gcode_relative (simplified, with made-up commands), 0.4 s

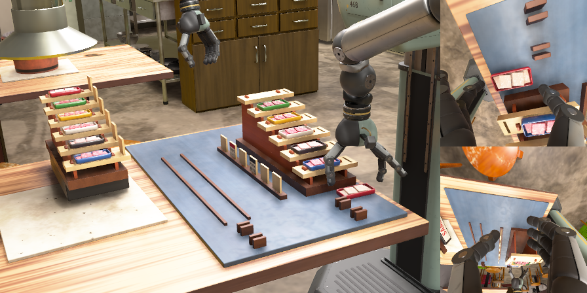R 450 -387 232, -6 25 -97, -97 -23 0, 47, tips 0 -33 145, 23 31 147, 0 32 147, -23 32 146. L 326 232 54, 0 0 -100, 94 -34 0, 95, tips 0 54 145, 23 -104 128, 0 -59 146, -23 -104 128. Base. Camera 1080 1266 616, -36 -87 -35, -92 40 -5

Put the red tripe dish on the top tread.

T1 G91 G1 X0.0 Y0.5 Z0.3 A0.0 B0.0 C0.0 S47.7
T2 G91 G1 X0.3 Y0.2 Z-19.4 A-0.4 B0.1 C0.0 S95.2
